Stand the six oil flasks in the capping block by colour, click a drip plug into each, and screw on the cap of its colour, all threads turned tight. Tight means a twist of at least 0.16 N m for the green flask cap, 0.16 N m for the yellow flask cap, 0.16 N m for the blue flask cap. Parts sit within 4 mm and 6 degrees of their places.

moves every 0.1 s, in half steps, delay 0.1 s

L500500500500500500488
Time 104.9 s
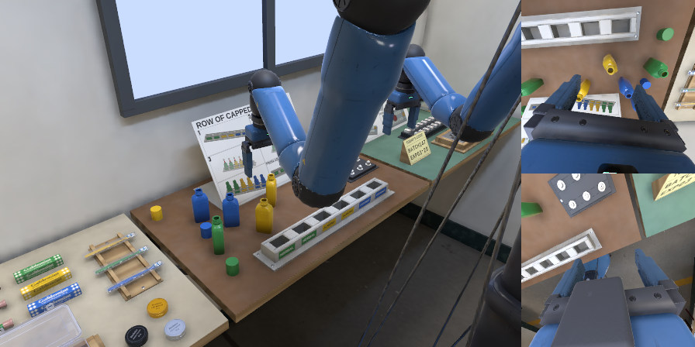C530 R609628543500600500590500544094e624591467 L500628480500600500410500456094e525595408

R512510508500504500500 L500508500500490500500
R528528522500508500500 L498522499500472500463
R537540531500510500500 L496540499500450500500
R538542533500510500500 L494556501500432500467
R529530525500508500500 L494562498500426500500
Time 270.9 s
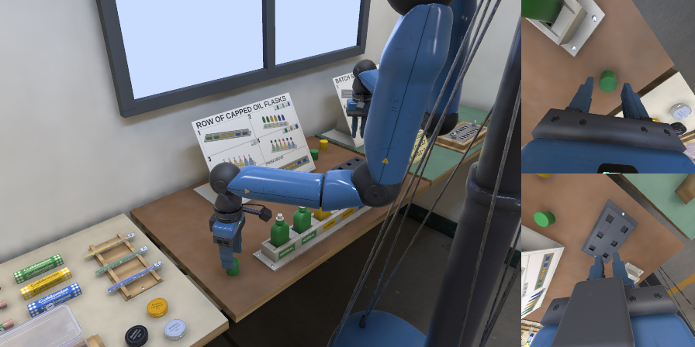C530 R583645569500600500600500490019e618600498 L478669437500600500472500404044e554601416

L500526500
L500520500
L500512500
L500506500
hold
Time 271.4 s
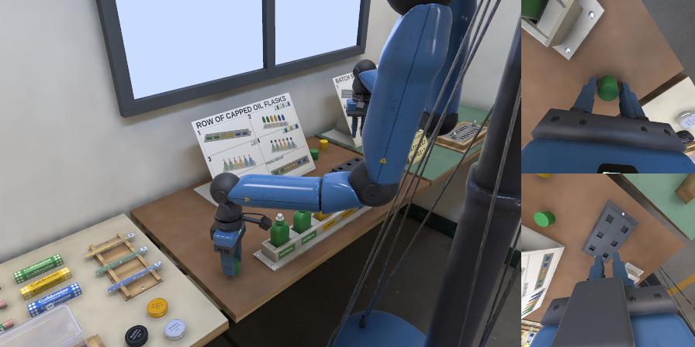C530 R583645569500600500600500490019e618600498 L478675437500600500472500404043e553601416

hold
L500498500500500500480
hold
hold
hold
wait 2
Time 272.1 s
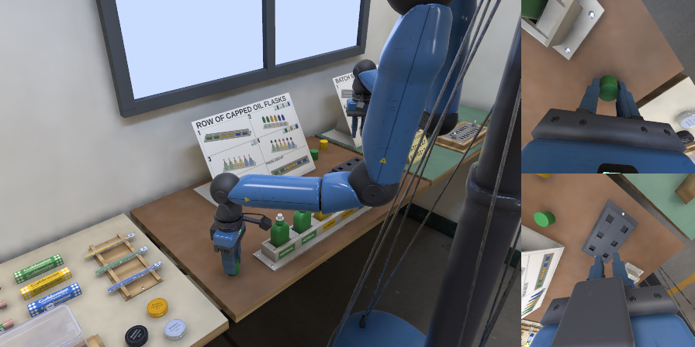C530 R583645569500600500600500490019e618600498 L478675437500600500472500404032e553601416

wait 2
L500486500
L502470501500494500500
L508452503502462501500
L513440506502428501500
L521434512503412499500
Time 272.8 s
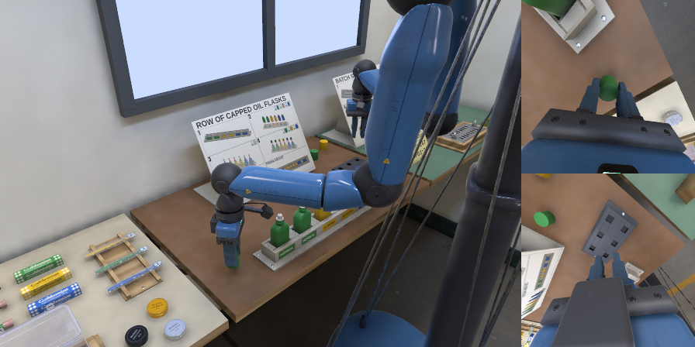C530 R583645569500600500600500490019e618600498 L479667438499600501492500400032e555601416

L529434515504408498500
L535436517504408498500
L537438521504406498500
L540442523504406498500
L543444525502406497500
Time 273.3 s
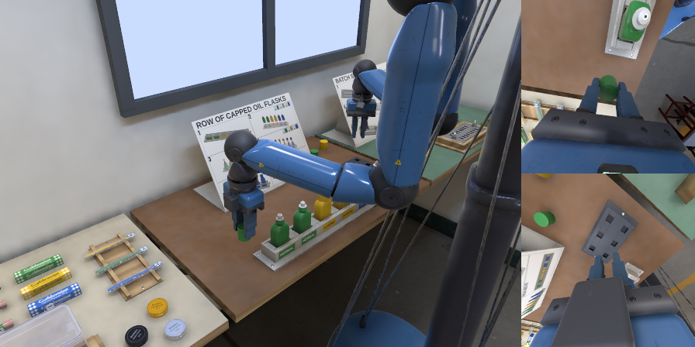C530 R583645569500600500600500490019e618600498 L488647443498600503578503438032e563601413

L546450525502406497500
L546458525502406497500
L548472526502406497500
L547484527501408496500
L545498526499414494500
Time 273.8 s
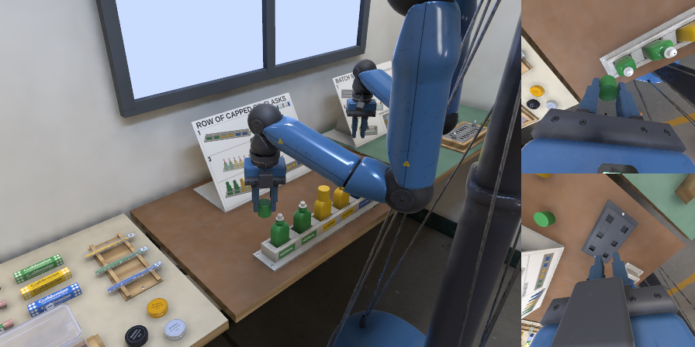C530 R583645569500600500600500490019e618600498 L500638450498600503599502513032e568601410

L540508523498424496500
L529512518497444498500
L518510510499466497500
L507504505501484498500
L502500501500494500500
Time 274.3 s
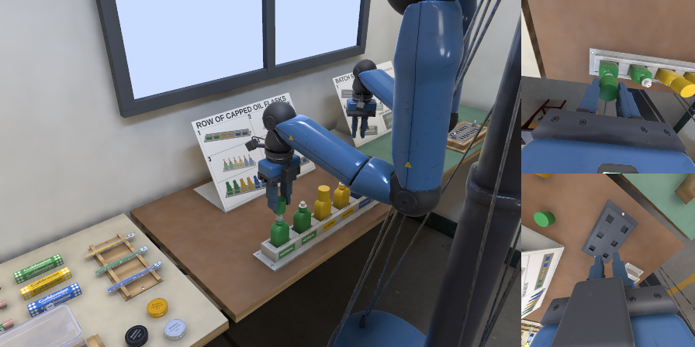C530 R583645569500600500600500490019e618600498 L508639454500600500578500563032e570600407

hold
L500500500
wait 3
L501508498
L501518498
L503524499
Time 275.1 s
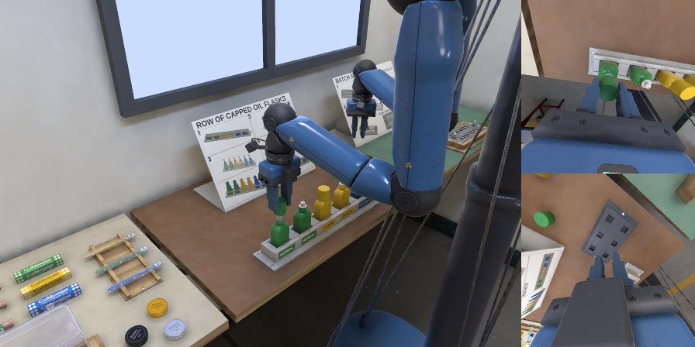C530 R583645569500600500600500490019e618600498 L508641454500600500578500563032e570600407

L502528501
L500528500
L501524498
L501516498
L500510500500508500500
